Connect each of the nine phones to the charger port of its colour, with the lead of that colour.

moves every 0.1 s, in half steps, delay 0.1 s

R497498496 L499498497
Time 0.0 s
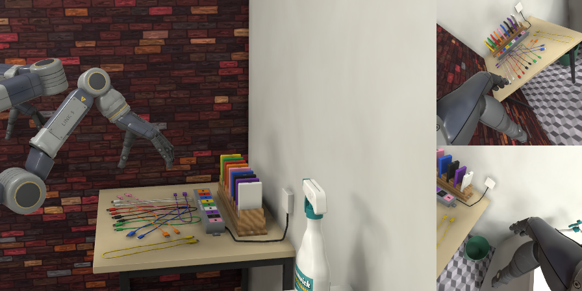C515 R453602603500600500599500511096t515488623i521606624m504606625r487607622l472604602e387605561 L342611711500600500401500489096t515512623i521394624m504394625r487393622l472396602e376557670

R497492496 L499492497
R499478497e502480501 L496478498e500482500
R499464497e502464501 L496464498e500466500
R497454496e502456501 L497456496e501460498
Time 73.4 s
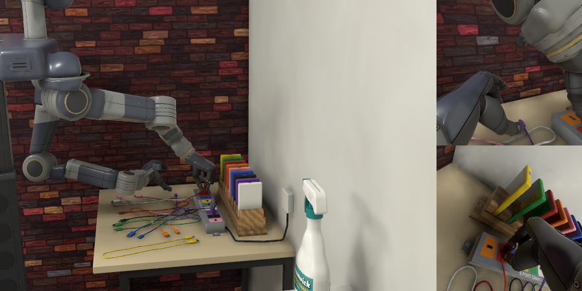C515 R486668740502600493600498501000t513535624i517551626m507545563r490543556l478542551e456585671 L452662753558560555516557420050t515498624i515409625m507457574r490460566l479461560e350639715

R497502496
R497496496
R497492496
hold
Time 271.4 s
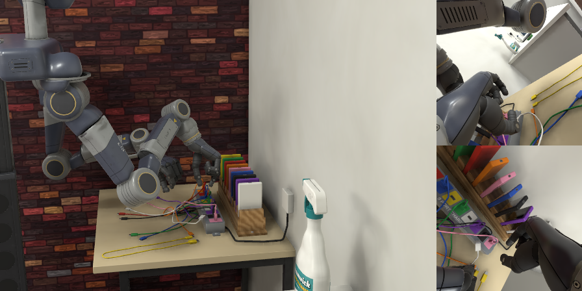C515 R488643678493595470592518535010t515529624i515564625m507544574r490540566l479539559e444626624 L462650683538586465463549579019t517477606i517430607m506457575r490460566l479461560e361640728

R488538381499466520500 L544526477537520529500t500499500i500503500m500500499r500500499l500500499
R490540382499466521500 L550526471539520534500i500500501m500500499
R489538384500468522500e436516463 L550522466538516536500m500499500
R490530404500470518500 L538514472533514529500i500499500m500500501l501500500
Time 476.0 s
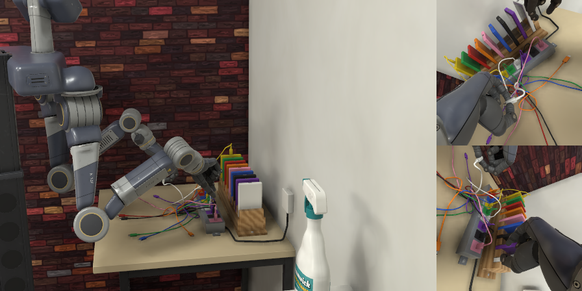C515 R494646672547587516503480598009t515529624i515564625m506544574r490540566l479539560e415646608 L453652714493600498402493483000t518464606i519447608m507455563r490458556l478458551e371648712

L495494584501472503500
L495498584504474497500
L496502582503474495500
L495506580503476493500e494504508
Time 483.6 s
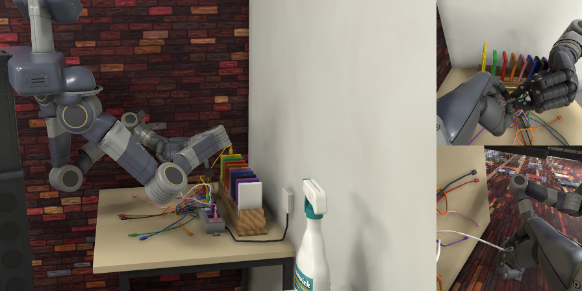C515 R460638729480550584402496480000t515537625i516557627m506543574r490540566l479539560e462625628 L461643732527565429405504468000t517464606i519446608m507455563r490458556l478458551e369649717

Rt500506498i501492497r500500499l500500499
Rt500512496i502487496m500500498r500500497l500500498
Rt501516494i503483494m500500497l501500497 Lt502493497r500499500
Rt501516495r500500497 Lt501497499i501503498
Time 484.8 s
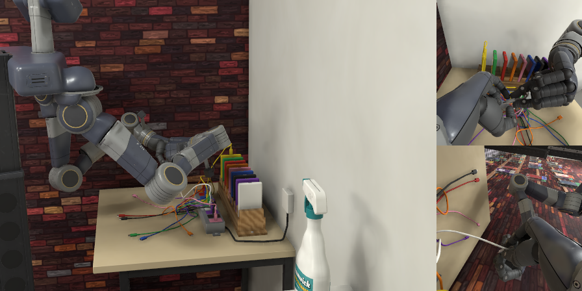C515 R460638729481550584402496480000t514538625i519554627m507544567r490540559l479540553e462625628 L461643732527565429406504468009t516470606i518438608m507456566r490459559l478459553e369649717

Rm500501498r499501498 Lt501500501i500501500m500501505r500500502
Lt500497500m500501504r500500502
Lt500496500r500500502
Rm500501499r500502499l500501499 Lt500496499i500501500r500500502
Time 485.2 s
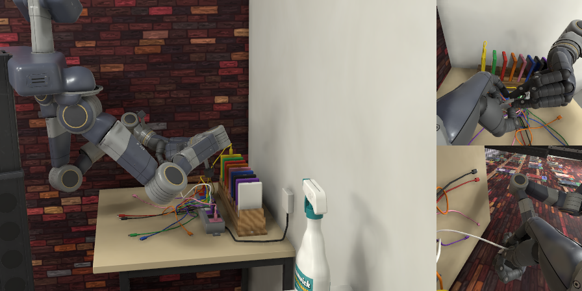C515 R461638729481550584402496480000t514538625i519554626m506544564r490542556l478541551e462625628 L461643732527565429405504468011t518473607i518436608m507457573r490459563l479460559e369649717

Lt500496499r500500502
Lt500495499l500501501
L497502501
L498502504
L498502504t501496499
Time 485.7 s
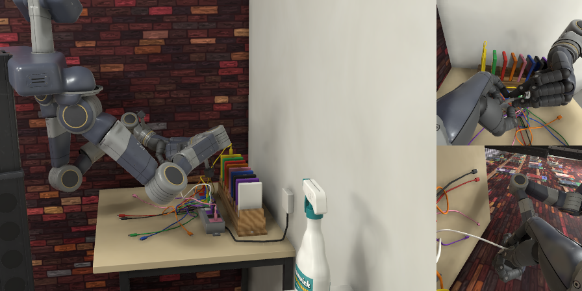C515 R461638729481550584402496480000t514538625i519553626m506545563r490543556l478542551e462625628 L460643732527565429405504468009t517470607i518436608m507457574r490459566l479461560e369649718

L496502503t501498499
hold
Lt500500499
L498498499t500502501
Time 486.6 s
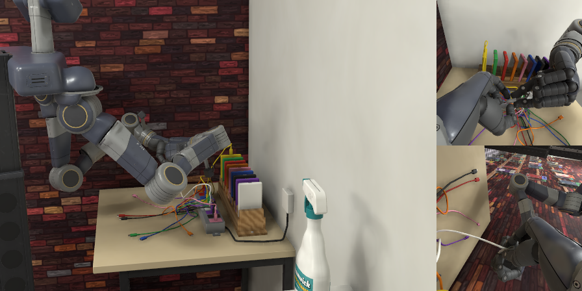C515 R460638729481550584402496480000t514538625i519553626m506545563r490543556l478542551e462625628 L461644732527565429405504468002t517465607i518440608m507457574r490459566l479461560e370649717

Lt500503500i500505500
Li501505500
Lt500500498i500502498l500500499
Lt501495498i501504497m500500498r500500498l500499498
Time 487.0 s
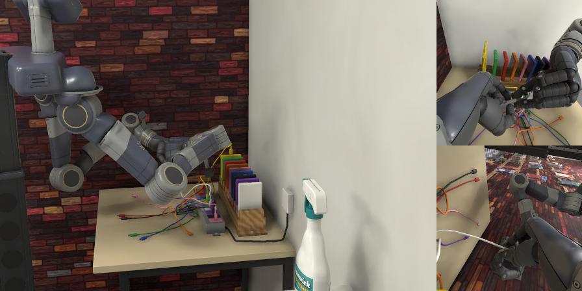C515 R460638729481550584402496480000t514538625i519554626m506545563r490543556l478542551e462625628 L461644733527565429405504468000t517466607i519445609m507457574r490459566l479461560e370649717

Lt501492496i501506495m500500497r500500497l501500497
Lm500500497l501499497
Lt501493497i501507497m500500497r500500497
Lm500500497r500500497l501500497
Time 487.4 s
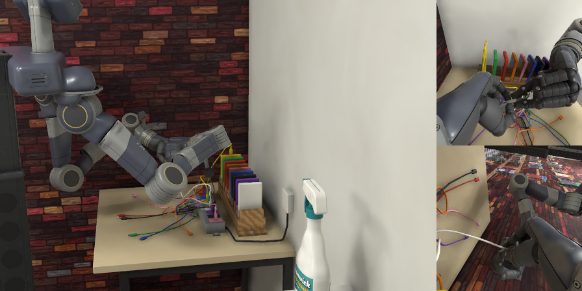C515 R460638729481550584402496480000t514538625i519554626m506545563r490543556l478542551e462625628 L461644732527565429405504468000t518464605i519446607m507457571r490459563l479461557e370649717

L497498501m500500497l500500498
Rt502511496i500487495m500499501r500499501l500499501 Lm500500497r500500497l500500498
Rt502503498i499496498m500499505r500500503l501498504 Lm500500497l500500498
Rt501495499i498506499m500497508r500497507l501499505 Lm500500497r499499497l500499498
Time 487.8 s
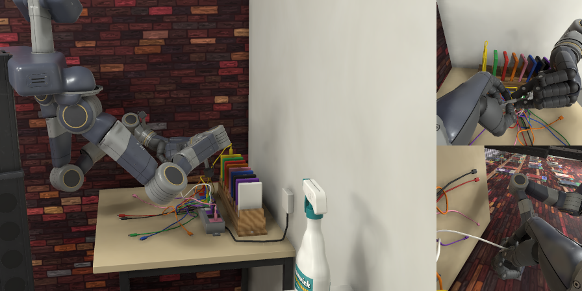C515 R460638729481550584402496480000t514538625i519554626m506545563r490543556l478542551e462625628 L461644733527565429405504468000t518464606i519447608m507457568r491459560l479460554e370649717

Rt501493499i499509499m500499508r500498506l500498505
Rt501493500i498510499m500500506r500499503l500499503 Lt501493497i502507496m500499498l500499498
Ri498506500m500500502r500500502
Rt500499500i498502500m500500502r500500502l501500502 Lt500493497m500499498r500499499l500499499
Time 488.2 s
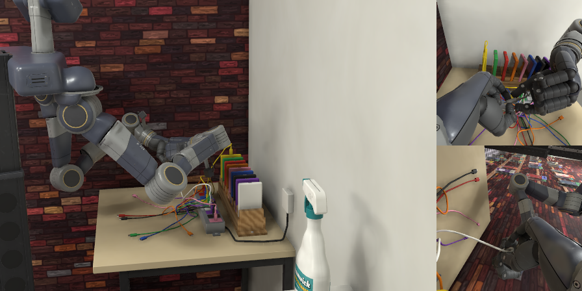C515 R460638729481550584402496480005t515532624i517561625m506543572r490541562l478539556e462625628 L461644733527565429405504468000t518463605i519447608m507456564r490459557l479459552e370649717

Ri499499500
Rr500500502
Rm500501501r500500502l500500502
hold
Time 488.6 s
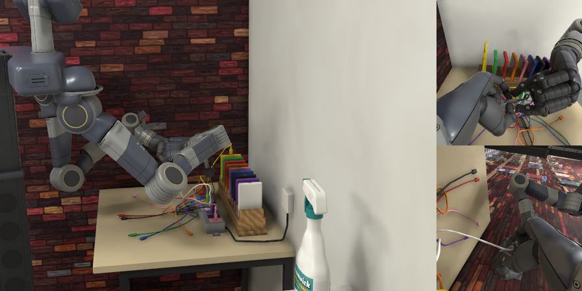C515 R460638729481550584402496480007t515531624i515563625m506543574r490541564l479539558e462625628 L461644733527565429405504468000t518463605i521447608m507455563r490458557l478458551e370649717

hold
R496500500504502491500
R494500499508506479500
R492500498509508476500t500500501e490508475
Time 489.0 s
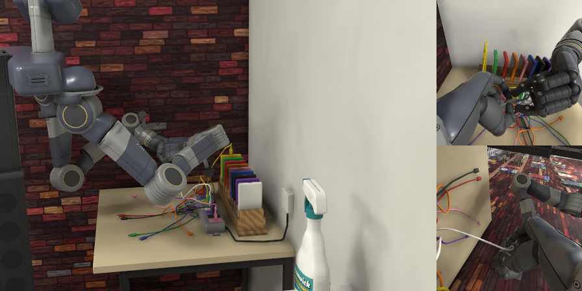C515 R460638729484549586402501481007t515531624i515563625m506544574r490541566l479539560e462625628 L461644733527565429405504468000t517463605i521447608m507455563r490458557l478458551e370649717

R494500499509508476500
R495500497509508476500
R494500499509508477500 Lt502493497i499508495r500499499
R496500500t500500499
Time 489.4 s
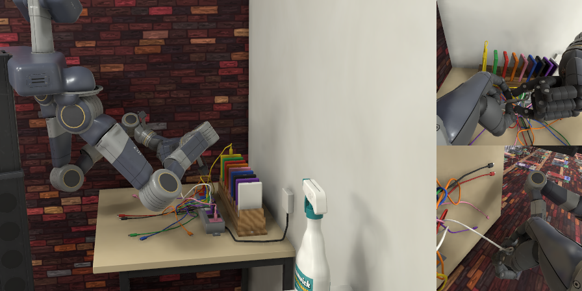C515 R460638729497545589402518487008t515531625i515563625m506544574r490541566l479539560e459628622 L461644733527565429405504468000t517463605i521447608m507455563r490458557l478458551e370649717

R497500501502502496500
hold
hold
R501500503497498512500t500503500i500497500
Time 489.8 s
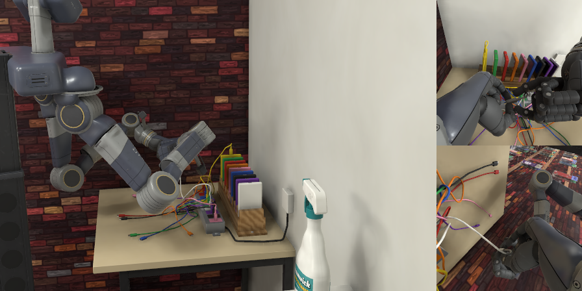C515 R460638729501543590403524490007t515531624i515563625m506544574r490541566l479539560e457629621 L461644733527565429405504468000t517463605i519447608m507455563r490457556l478458551e370649717

R504502506491494523500t500504500i501496500
R504502506494496517500
Rt500504500i501495500
R499498502499500502500t500503500i500495500
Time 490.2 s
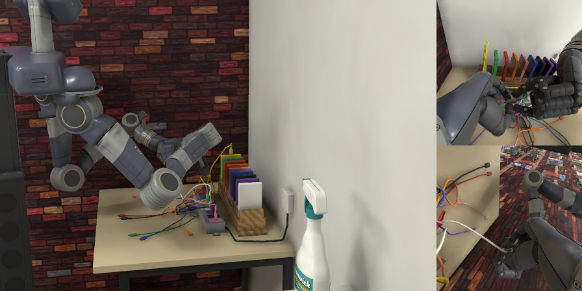C515 R460639730494546588402513487003t515534624i516560626m506544574r490541566l479539560e459627624 L461644733527565429405504468000t517463605i519447608m507455563r490457556l478458551e371649717

Rt500503500i500495500
Rt500504500i501494500
Rt500499500i501493499
Ri501492499
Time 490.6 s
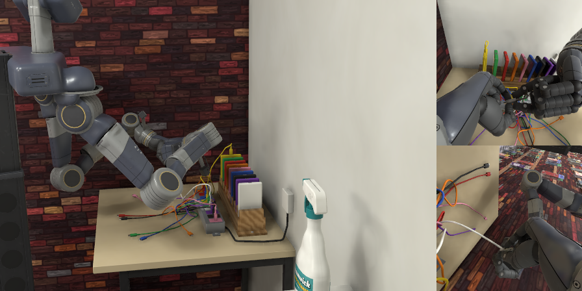C515 R460638730493547588402512486000t515537625i516557627m506544574r490541566l479539560e460627624 L461644733527565429405504468000t517463605i519447608m507455563r490457556l478458551e371649717

Rt500503499i501495498
Rt500508498i501491497m500500498r500500499l500500499 Lt503494498i501507496
Rt501513496i502488495m500500497r500500497l501500497 Lt501497499i500503498
Rt501513496i502487495m500500497 L496498498t500501500i500499500
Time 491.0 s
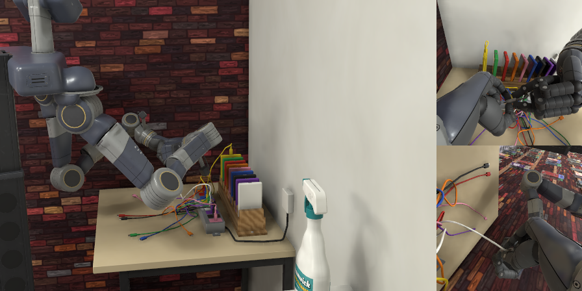C515 R460638730493547588402512486000t515536624i516554626m506544573r490541565l478539559e460627624 L461644733527565429405504468000t517463605i519447608m507455563r490457556l478458551e371649717

Rm500500497r500500497 L497498501t500502500i500499500
Rm500500497r500500497l501500498 L497496507t500504500i500498499
Rm500500497l500500498 L494494513t501505500i500497499
Rm500500497r500500497l500500498 L491492518t501508502i499490499m500501504r500501502l500501502
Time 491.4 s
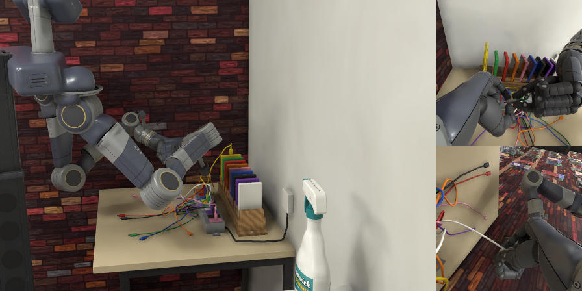C515 R460639730494547588402512486000t515537624i516554626m506544569r490540562l479539556e460627624 L461643734527564429405505468001t516465605i519444608m507455563r490457556l478458551e372649717

Rm500500497r500500497l500500498 L493494514t501504501i499490500m500502507r500502506l500501503
Li499493500m500502507r500501505l501503504
Rm500500497r500501497l500501498 Li499499500m499500506r500501503l501501505
Li500501500m499499505r500500502
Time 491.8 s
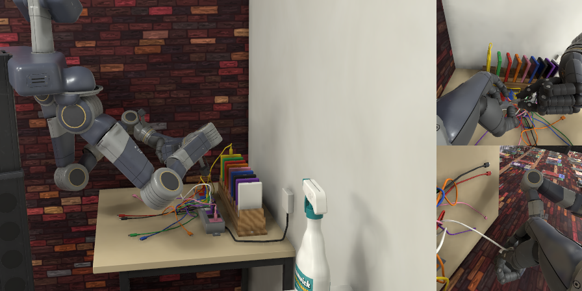C515 R460639730494547588402512487000t515537624i516554626m507544566r490540559l479539554e460627624 L460642736527565429405504468010t517470606i518434608m507457569r490459561l478461555e374648716

Lr500500502l500500503
R504494491496508503500m500501498r499501499l500501498 L496490498501498507500i500501500r500500502
R516488481491518509500 L494478495501494516500m500500501r500500502l500500502
R533484467487532518500e494498466 L493468477499490530500r500500502
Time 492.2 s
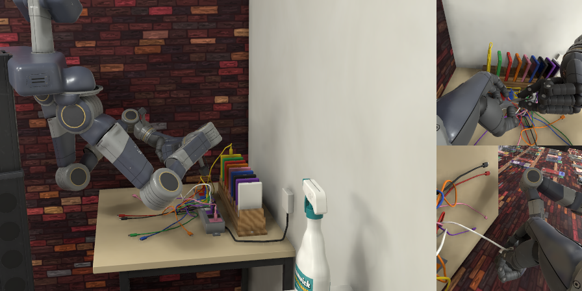C515 R462638729497549587401510491000t515537624i516554626m507545564r490542557l478541552e459627623 L460641736526566429406501467010t517470606i518435608m506457573r490459563l478461558e376648716

R550480455483544523500r500501499 L495466451498488546500
R563480446477550525500 L502470435493488552500r500501501
R570480442476552526500 L509478426484488552500r500501501
R565480447478546523500 L511488436482492542500
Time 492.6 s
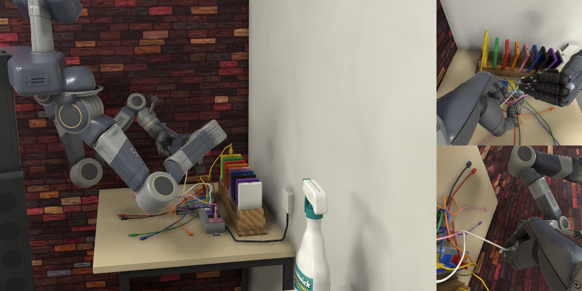C515 R474635719515562577403494523000t515537624i516554626m507545563r490543556l478541551e457627615 L459635725510568428414469459009t517470606i517435608m506457574r490459565l478461559e388643711

R553482454482538520500e508480470 L509492453484496528500
R546486460483532516500e508476473 L508492464484496519500e514496513
R551484453481534517500 L512496457479494521500e499512544
R562480441477542520500 L517502442468490529500e499510539
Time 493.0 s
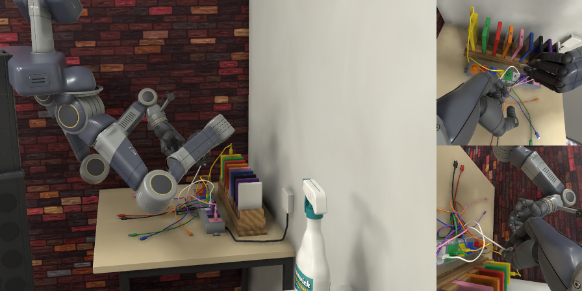C515 R487632708524574562415486551000t515537624i516554626m507545563r490543556l478541551e458624608 L462633714499559420425446461009t517470606i517435608m506457574r490460566l478461559e396639709

R567478434475548524500 L524502427459488531500e507500508
R567478434477552525500 L529500421454484531500e507492481
R549482448483542516500 L524500436464486525500
R520490476492520507500 L510500469483492512500
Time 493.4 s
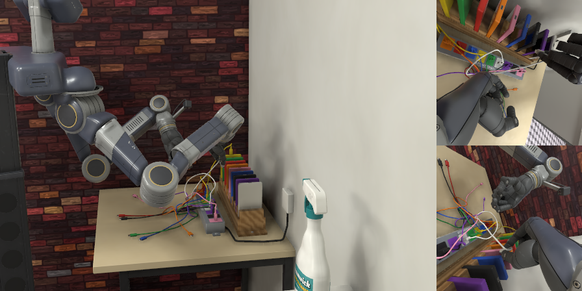C515 R502628693528588539441484579000t515537624i516554626m507545563r490543556l478541551e460616601 L467632698496532405444421475009t517470606i517435608m506457574r490460566l478461559e396640711

hold
hold
hold
hold
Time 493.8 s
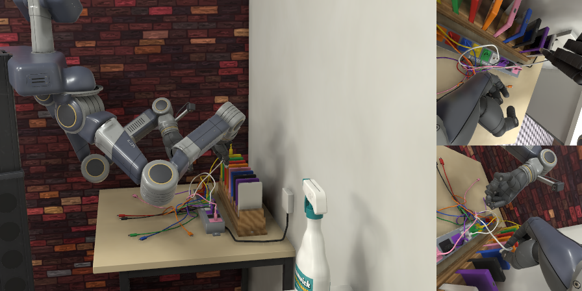C515 R503627691528589535445485582000t515537624i516554626m507545563r490543556l478541551e461615600 L468632696498528404447419477009t517470606i517435608m506457574r490460566l478461559e396639710

hold
hold
R522492477491524509500 L513500464481492513500
R548488456482548518500 L534504425461482526500
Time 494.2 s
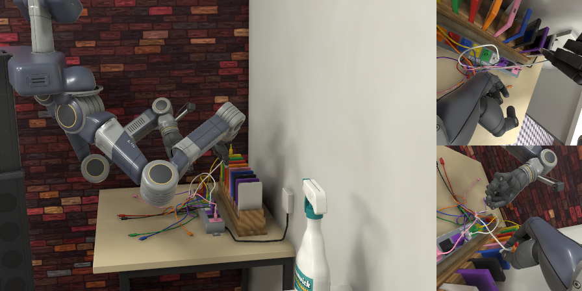C515 R504628691528590534447485583000t515537624i516554626m507545563r490543556l478541551e461615600 L469632695498527404447418478009t517470606i517435608m506457574r490460566l478461559e396639710

R560490449480556519500 L546506404456478532500
R559498455479554516500 L549506402459476536500
R555506473483540512500e520466501 L554506402460478536500
R545512490490524506500e518476509 L554506406464480538500
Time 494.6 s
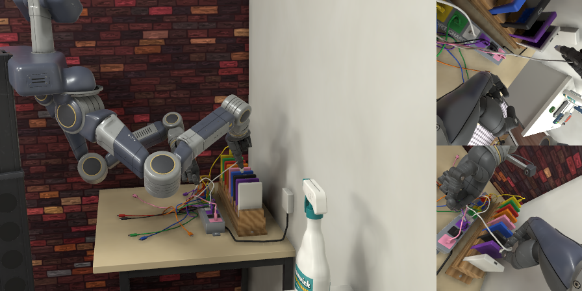C515 R517627680524597510485494599000t515537624i516554626m507545563r490543556l478541551e463608597 L480633674511497401472404500009t517470606i517435608m506457574r490460566l478461559e396637702

R525508499 L543504429471486533500
R506504501 L525502457479490525500
R497508501 L511500481489494515500
R495512502
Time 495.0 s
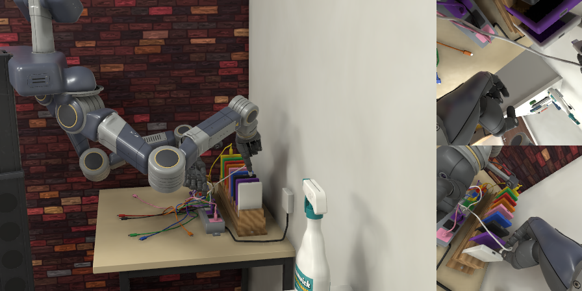C515 R522629679523597505492496600000t515537624i516554626m507545563r490543556l478541551e466605598 L488633661523481404493402518009t517470606i517435608m506457574r490460566l478461559e399632696

R496508500
R497502501
hold
hold
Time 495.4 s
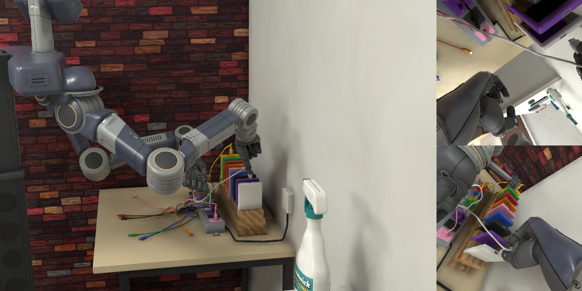C515 R522631679523597505492496600000t515537624i516554626m507545563r490543556l478541551e465606598 L489633661523481405494402518009t517470606i517435608m506457574r490460566l478461559e400631696

hold
hold
L495498502
hold
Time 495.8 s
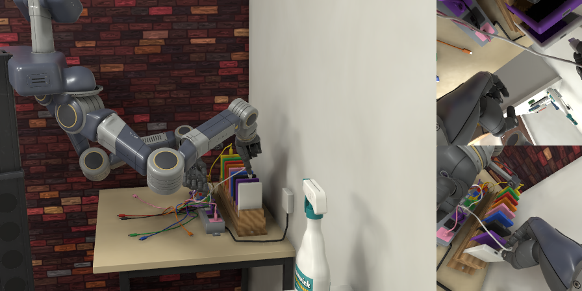C515 R522631679523597505492496600000t515537624i516554626m507545563r490543556l478541551e465606598 L489633661523481405494402518009t517470606i517435608m506457574r490460566l478461559e400631696

hold
L497498501
hold
hold
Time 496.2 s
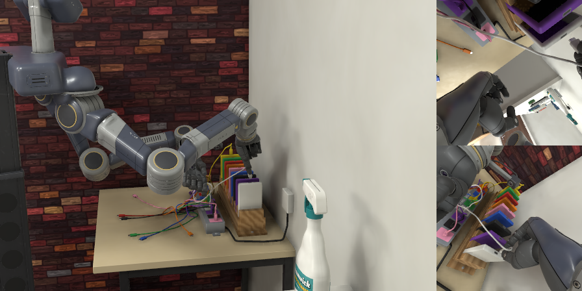C515 R522631679523597506492496600000t515537624i516554626m507545563r490543556l478541551e465606598 L489633661523481405494402518009t517470606i517435608m506457574r490460566l478461559e399631696

R496506500505500504500
R495512497507498508500
hold
R496502498
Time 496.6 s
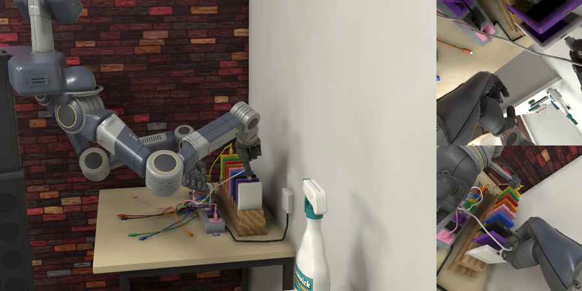C515 R521633679519598509492493599000t515537624i516554626m507545563r490543556l478541551e464608598 L489633661523481405494402518009t517470606i517435608m506457574r490460566l478461559e399631696

R497500501
hold
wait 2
R497502501
R497506501
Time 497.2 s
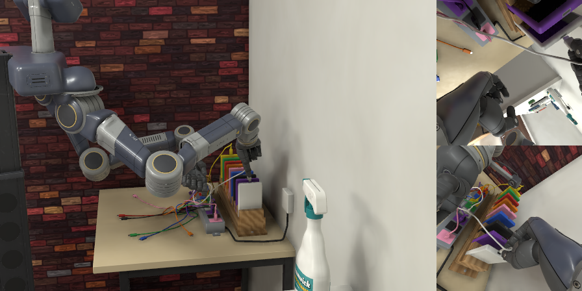C515 R521633679519598509491493599000t515537624i516554626m507545563r490543556l478541551e464608598 L489633661523481405494402518009t517470606i517435608m506457574r490460566l478461559e399631696

hold
R496502500501498503500
R502500501500496513500
R508500502498496523500
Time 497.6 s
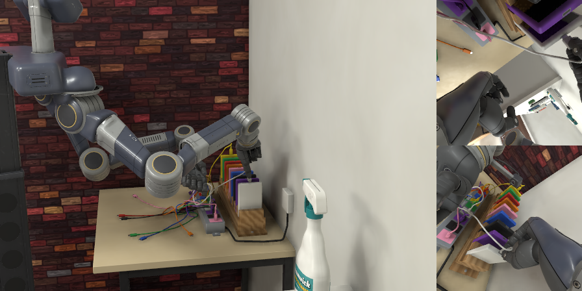C515 R521634678519598509491492599000t515538624i516554626m507545563r490543556l478541551e464609599 L488633661523481405494402518009t517470606i517435608m506457574r490460566l478461559e399631696

R508500502500502524500
R506500501499508520500
R504500500501512516500
R503502499501512516500
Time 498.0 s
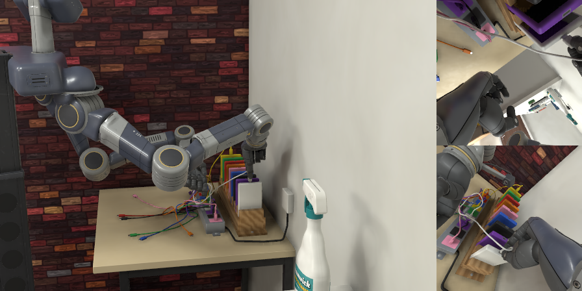C515 R523634678502600509493491599000t515538624i516554626m507545563r490543556l478541551e468605603 L489633661523481405494402518009t517470606i517435608m506457574r490460566l478461559e399631696

R504502497506504516500
R504504497509494513500
R499504502501490503500
R494504504494492490500e504492500
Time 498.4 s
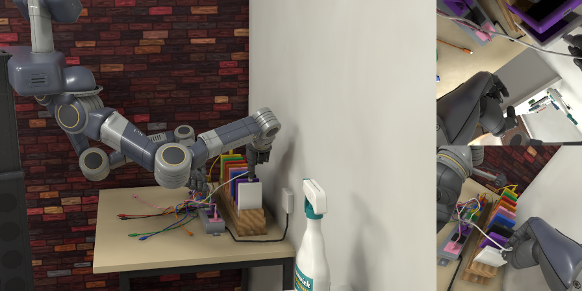C515 R524634678491599513497487599000t515538624i516554626m507545563r490543556l478541551e469605606 L488633661523481405494402518009t517470606i517435608m506457574r490460566l478461559e399631696

R493504501497496488500
R493504497504498491500
hold
hold
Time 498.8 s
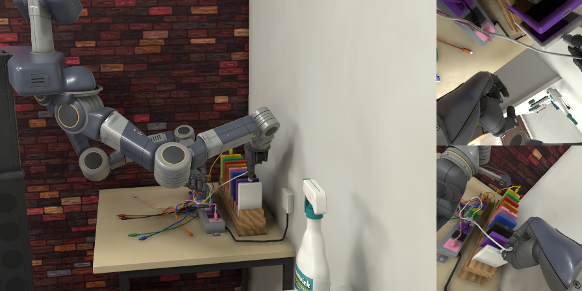C515 R523634678497599512493488599000t515538624i516554626m507545563r490543556l478541551e469605604 L488633661523481405494402518009t517470606i517435608m506457574r490460566l478461559e399631696

hold
hold
R497504501500494500500t502513496i503485495l500501500
R496504503500486500500t502515495i503483494
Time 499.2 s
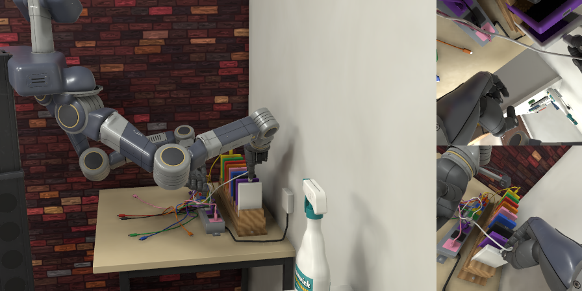C515 R523634678497599513493487599000t515538624i516554626m507545563r490543556l478541551e469605604 L488633661523481405494402518009t517470606i517435608m506457574r490460566l478461559e399631696

R498506504498484504500i503483493
R500506504497486507500
R497506501499498497500
R491506500502508486500
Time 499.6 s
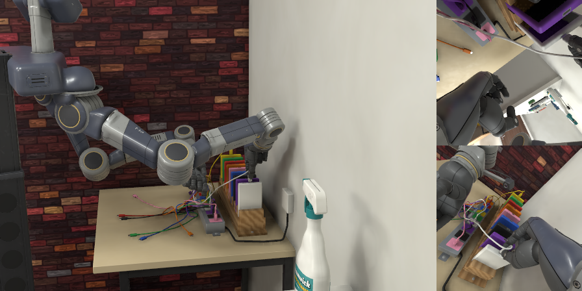C515 R523634679493599512483487598000t516538624i520553626m507545563r490543556l478542551e471603608 L488633661523481405494402518009t517470606i517435608m506457574r490460566l478461559e399631696

R494506499501502494500
R500506500498490508500
R501506503
R497506501498500499500
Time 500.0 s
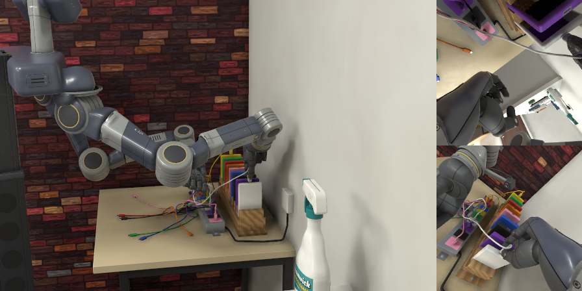C515 R523635679495599513483487598000t516539624i521554626m507545563r490543556l478542551e471604608 L488633661523481405494402518009t517470606i517435608m506457574r490460566l478461559e399631696

hold
R496506498499502497500
R497506501
hold
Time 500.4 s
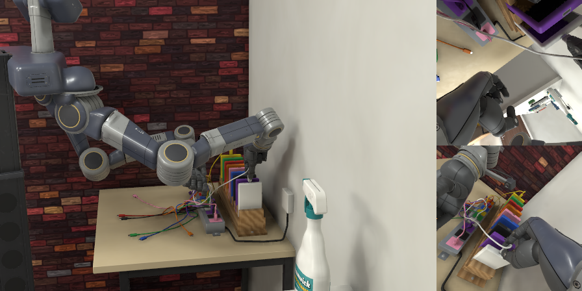C515 R523635679496599512483487598000t516538624i521554626m507545563r490543556l478542551e471604607 L488633661523481405494402518009t517470606i517435608m506457574r490460566l478461559e399631696

hold
R497504501
R498502499
R498500499
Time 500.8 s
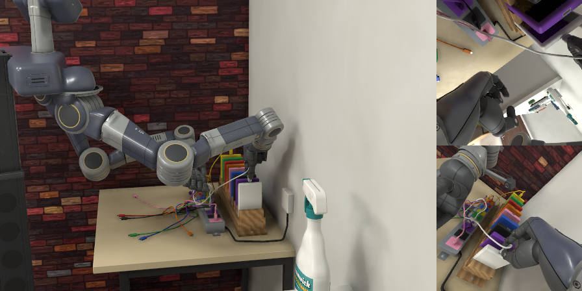C515 R523635679496599512483487598000t516538624i521554626m507545563r490543556l478542551e471604607 L488633661523481405494402518009t517470606i517435608m506457574r490460566l478461559e399631696

hold
R496500500
hold
hold
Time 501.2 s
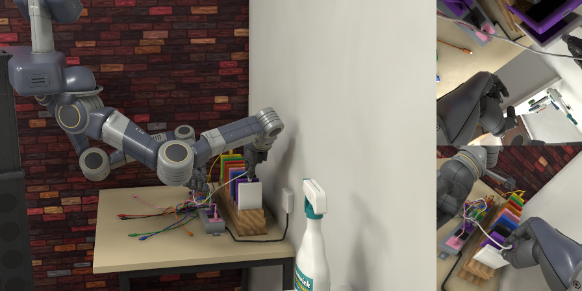C515 R523634679496599512483487598000t516538624i521554626m507545563r490543556l478542551e471604607 L489633661523481405494402518009t517470606i517435608m506457574r490460566l478461559e399631696

hold
R497500501t501511496i498487494
Rt501508498i498489496
Rt501506498i498491497
